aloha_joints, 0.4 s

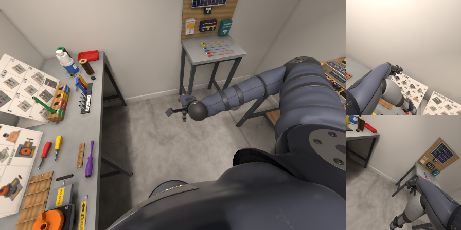R joints 74 56 -114 127 11 -76 110, 458 -223 1052, 16 -1 -99, 96 -24 16, 96, tips 15 -12 123, 21 106 124, 4 106 125, -13 107 122, -28 105 102. L joints -1 139 22 138 -97 102 14, 394 404 1465, 74 40 -54, 48 -88 0, 96, tips 15 12 123, 21 -106 124, 4 -106 125, -13 -107 122, -28 -104 102. Torso joints 916. Base. Head -22 57. Camera 110 -26 1614, 50 -21 -84, -38 -92 0
[-0.021, 2.428, 0.385, 2.411, -1.688, 1.786, 0.240, 1.00, 0.015, 0.012, 0.123, 0.021, -0.106, 0.124, 0.004, -0.106, 0.125, -0.013, -0.107, 0.122, -0.028, -0.104, 0.102, 1.295, 0.973, -1.987, 2.225, 0.187, -1.326, 1.921, 1.00, 0.015, -0.012, 0.123, 0.021, 0.106, 0.124, 0.004, 0.106, 0.125, -0.013, 0.107, 0.122, -0.028, 0.105, 0.102, 0.916, 0.000, 0.000, 0.000, -0.390, 1.000]

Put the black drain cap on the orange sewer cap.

[-0.028, 2.431, 0.386, 2.405, -1.689, 1.784, 0.240, 1.00, 0.015, 0.012, 0.123, 0.021, -0.106, 0.124, 0.004, -0.106, 0.125, -0.013, -0.107, 0.122, -0.028, -0.104, 0.102, 1.298, 0.973, -1.985, 2.221, 0.197, -1.319, 1.918, 1.00, 0.015, -0.012, 0.123, 0.021, 0.106, 0.124, 0.004, 0.106, 0.126, -0.013, 0.107, 0.122, -0.028, 0.105, 0.102, 0.916, 0.097, 0.000, 0.001, -0.388, 0.998]
